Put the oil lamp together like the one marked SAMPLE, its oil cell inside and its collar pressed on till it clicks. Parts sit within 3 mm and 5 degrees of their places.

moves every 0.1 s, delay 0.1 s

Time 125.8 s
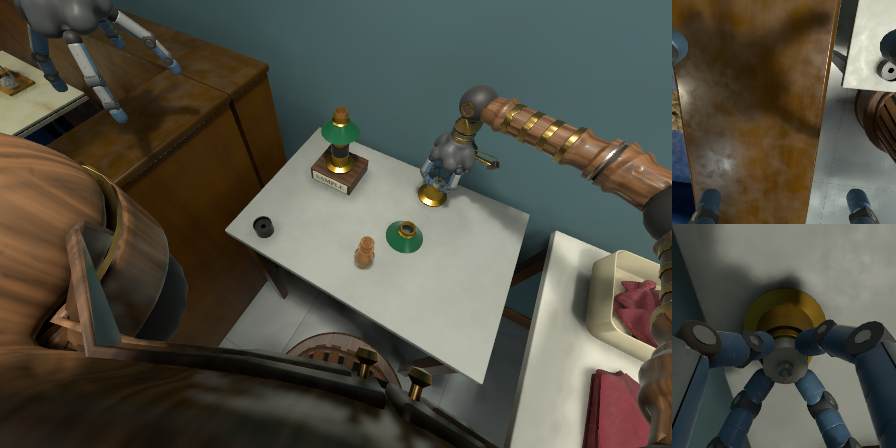C560 R586671394501600500400501490034t500474678i527500678m500528679r473500678e637585304 L388581389494599512595502530195t500610679i610500679m500390679r390500679e344529289

Rt500498500i502500500m500502500r498500500
Rt500498500i502500500m500502500r498500500
Rt500494500i506500500m500506500r495500500
R501498498t500488500i511500500m500511500r489500500
R501496498t500484500i516500500m500515500r484500500
R501489499t500482501i518500501m500517500r481500501
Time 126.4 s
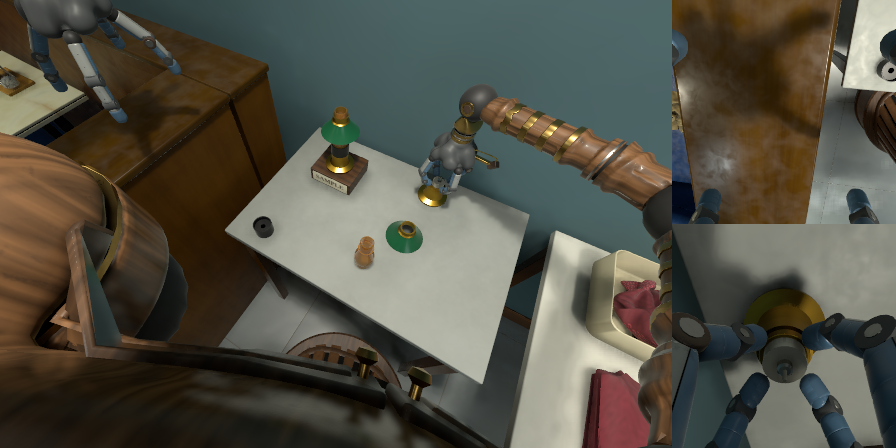C560 R586671394501600500400501490054t500463678i537500678m500537679r464500678e637585304 L388581389494599512595502530195t500610679i610500679m500390679r390500679e344529289

R499482499t500482501i519500501m500518500r480500501
R492472496e499484505
R482466493500501500500i507500500r493500500e497482507
R468469490e492484511
R457477487
